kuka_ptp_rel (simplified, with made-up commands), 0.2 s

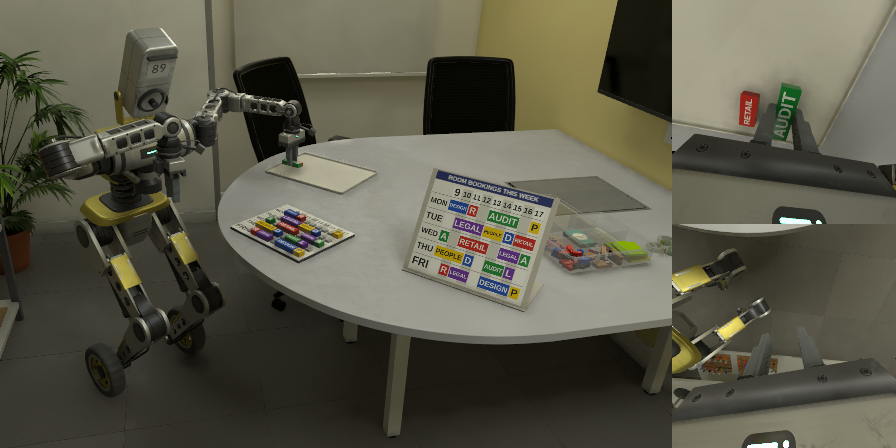R joints 115 36 -86 117 -63 97 8, 329 -98 172, 0 0 -100, 97 -25 0, 35. L joints 83 135 -85 107 -85 88 -18, 104 598 40, 0 0 -100, 16 -99 0, 23. Torso joints 224. Base. Camera 1747 -1022 896, -59 68 -44, 74 67 4

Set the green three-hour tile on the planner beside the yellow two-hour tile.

R: PTP_REL {A1 0.00, A2 -0.07, A3 -0.01, A4 -0.06, A5 0.00, A6 0.01, A7 0.01}
L: PTP_REL {A1 -1.03, A2 -2.60, A3 6.94, A4 1.57, A5 2.40, A6 5.45, A7 4.15}
L: GRIP(0.0)
